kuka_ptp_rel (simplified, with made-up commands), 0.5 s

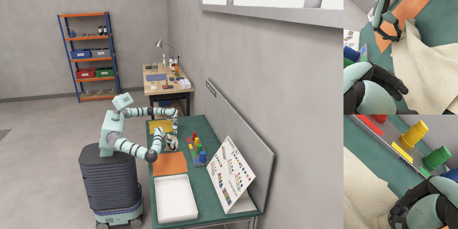R joints 82 55 -60 120 86 -122 134, 549 -137 12, 3 -1 -100, 96 -27 3, 0, tips 12 35 103, 17 45 104, 3 46 104. L joints 83 45 -48 81 124 -87 -15, 598 65 31, 0 -2 -100, -5 100 -2, 26, tips 13 -20 105, 18 -59 105, 3 -59 105. Torso joints 122. Base. Camera 411 -1700 1131, 8 89 -45, 99 -12 -4

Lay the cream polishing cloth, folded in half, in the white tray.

R: PTP_REL {A1 -0.02, A2 -0.01, A3 0.01, A4 -0.04, A5 -0.03, A6 0.04, A7 -0.05}
R: GRIP(3.5)
R: SET_thumb({thumb_x 0.4, thumb_y 0.1, thumb_z 0.9})
L: PTP_REL {A1 -0.95, A2 4.84, A3 -2.06, A4 10.38, A5 -12.49, A6 9.30, A7 19.06}
L: GRIP(55.1)
L: SET_thumb({thumb_x -0.1, thumb_y 7.9, thumb_z 0.0})
L: SET_index({index_x 0.0, index_y -7.5, index_z 0.1})
L: SET_middle({middle_x 0.0, middle_y -7.7, middle_z 0.0})
